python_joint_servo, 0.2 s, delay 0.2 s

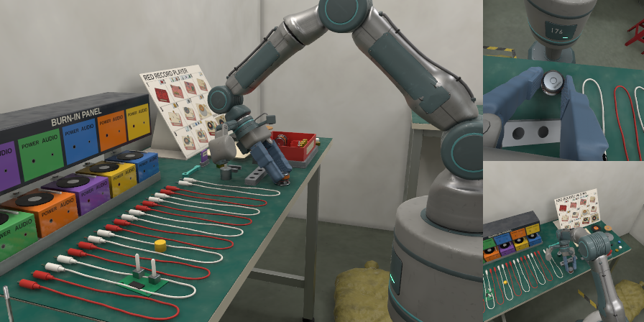R joints 9 39 92 5 89 6, 465 -45 26, -62 19 -76, 30 95 0, 36. Torso joints 18. Base. Camera 272 995 382, 26 -92 -29, -96 -27 -1
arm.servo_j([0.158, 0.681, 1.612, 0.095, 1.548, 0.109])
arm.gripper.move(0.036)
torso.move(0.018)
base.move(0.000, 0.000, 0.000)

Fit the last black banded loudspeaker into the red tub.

arm.servo_j([0.178, 0.528, 1.742, 0.122, 1.382, -0.102])
arm.gripper.move(0.026)
